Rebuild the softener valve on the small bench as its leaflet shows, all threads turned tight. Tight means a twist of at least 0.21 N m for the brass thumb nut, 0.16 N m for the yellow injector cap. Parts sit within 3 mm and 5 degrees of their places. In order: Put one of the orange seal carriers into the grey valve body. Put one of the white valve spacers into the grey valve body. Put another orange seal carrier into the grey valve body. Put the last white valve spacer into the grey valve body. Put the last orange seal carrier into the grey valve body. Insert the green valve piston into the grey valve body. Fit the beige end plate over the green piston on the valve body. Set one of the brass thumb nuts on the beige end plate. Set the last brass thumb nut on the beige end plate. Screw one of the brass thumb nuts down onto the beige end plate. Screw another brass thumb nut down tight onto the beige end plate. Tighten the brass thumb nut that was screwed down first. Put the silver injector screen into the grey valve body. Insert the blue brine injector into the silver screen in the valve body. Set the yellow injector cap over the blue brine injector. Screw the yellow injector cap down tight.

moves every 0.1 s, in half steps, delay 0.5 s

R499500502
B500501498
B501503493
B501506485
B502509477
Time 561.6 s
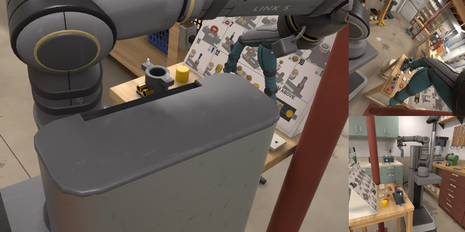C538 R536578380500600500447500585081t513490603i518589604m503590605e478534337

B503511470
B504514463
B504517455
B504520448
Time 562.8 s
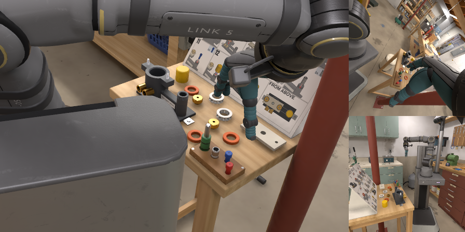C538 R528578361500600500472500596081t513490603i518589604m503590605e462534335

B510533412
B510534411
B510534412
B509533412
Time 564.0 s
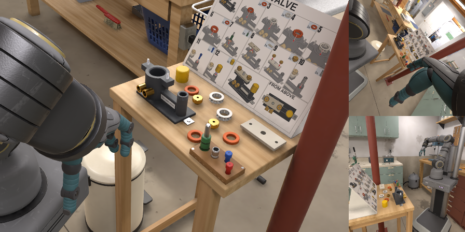C538 R481578328500600500545500589081t513490603i518589604m503590605e414534355

B506520446
B505518452
B504515459
B503513467
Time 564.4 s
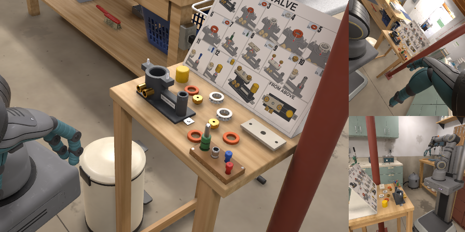C538 R465578326500600500563500578081t513490603i518589604m503590605e405534366

B502510474
B501507481
B501504489
hold
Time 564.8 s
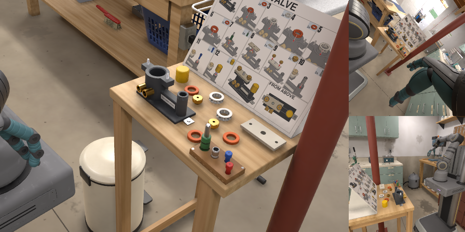C538 R454578326500600500573500568081t513490603i518589604m503590605e401534375

hold
hold
hold
hold
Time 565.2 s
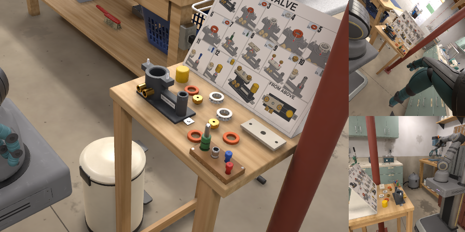C538 R450578327500600500577500564081t513490603i518589604m503590605e399534379

hold
Ri499500500m500489500
Ri497500500m500467492
Ri496500500m501453473
Ri496500500m502461461
Rm502481467
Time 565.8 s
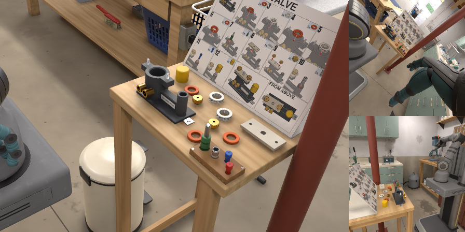C538 R450578327500600500577500564081t513490603i518589604m503590605e400534379

hold
Rm500499494
hold
R507500505t500504501i500491501
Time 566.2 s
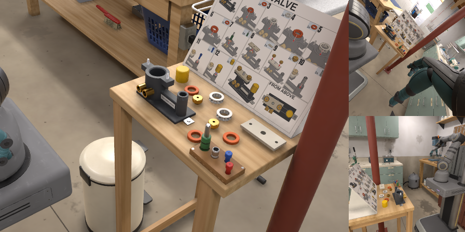C538 R450578327500600500577500564066t513490603i515589604m504547588e400534379

R515500515t500510501i500486501
R529502534t500512501i500485501
R548506557t500513500i500494500
R567510580t500502500i500496500
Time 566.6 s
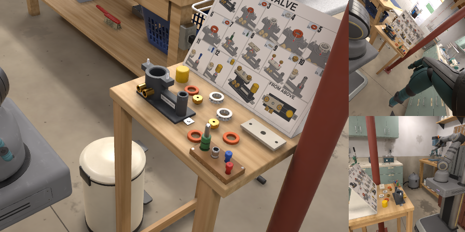C538 R450578327500600500577500564061t513489603i513589604m505537563e400534379

R581512597t500513500i501484499m500500498
R587514608t500503500i500499500m500500499
R587518614t500514499i500490499m500500499
R586520616t500498500i500507500m500500501
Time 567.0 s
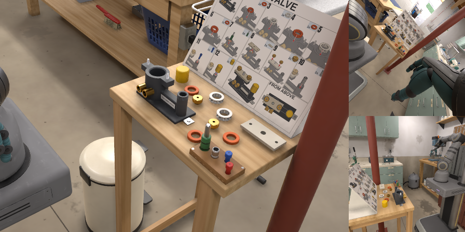C538 R454578331500600500577500564041t513502605i513573605m505537563e398535380

R585522620i500506500
R582522621
R579524622
R577526623e516492502
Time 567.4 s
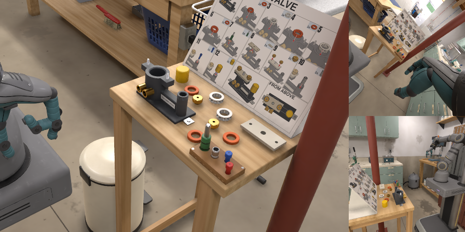C538 R468581349500600500577501564029t513510605i513566605m505537562e394536384

R573530626e525488502
R571532627
R565534629
R563536630
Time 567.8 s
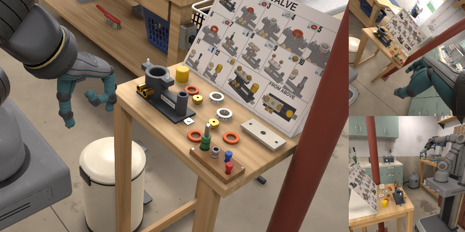C538 R480584366499600499577501564034t513508605i513571605m505537563e394537385

R558538630
R554540631
R549542633
R544544633
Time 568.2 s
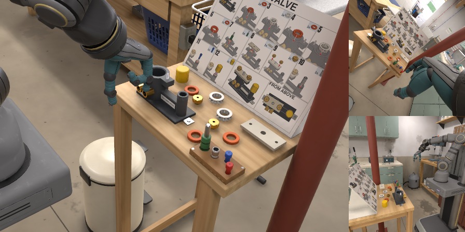C538 R493590390499600499577501564035t513507605i513572605m505537563e399534385

R539548635
R535550636
R528552635501502498500
R523552633
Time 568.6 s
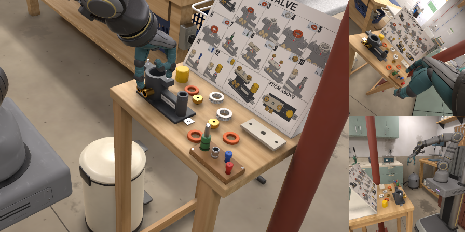C538 R502596411499600499577501564035t513507605i513572605m505537563e409531385

R517550626503500499500
R510546610
R506536585
R504524558
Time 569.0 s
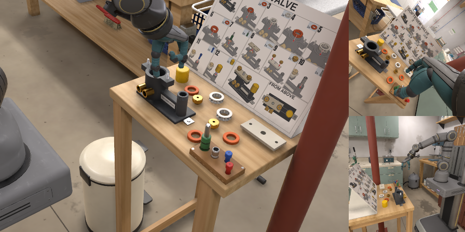C538 R508605434499600499577501563035t513507605i513572605m505537563e423529388

R503512529
hold
hold
hold
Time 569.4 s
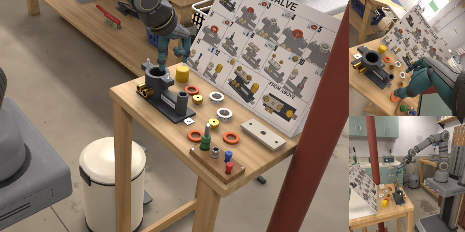C538 R510612451499600499577501563035t513507605i513572605m505537563e434529391

hold
hold
R503500499
hold
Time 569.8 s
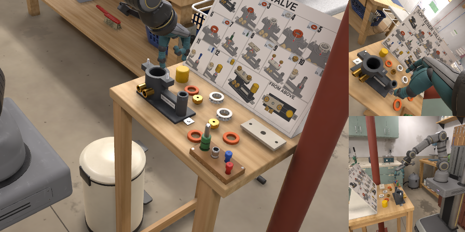C538 R510615456500600500577500563035t513507605i513572605m505537563e439531393

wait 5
R507502509
R513510521
R522526540
R532546554
R540564571
R545576579
R545584584
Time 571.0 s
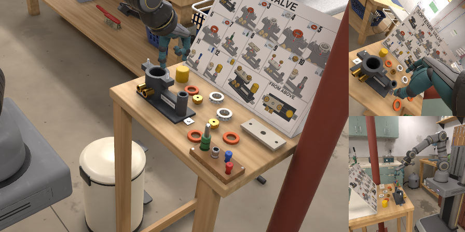C538 R511615457500600500577500564035t513507605i513572605m505537563e440531394

R546588582
R542584576
R536576565
R528560548
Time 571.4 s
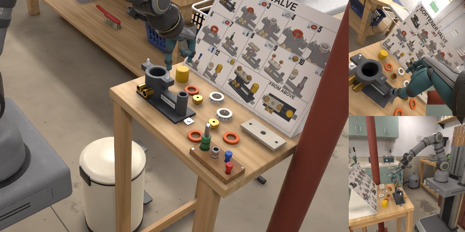C538 R516623467499600500577501564035t513507605i513572605m505537563e452537402

R518544529
R511524515
hold
hold
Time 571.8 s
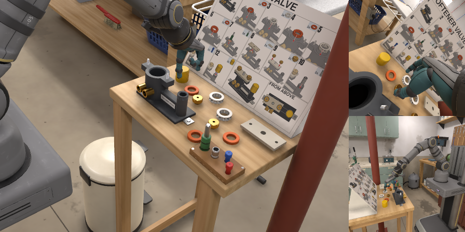C538 R522636479499600499577501564035t513507605i513572605m505537563e460545412

hold
hold
hold
hold
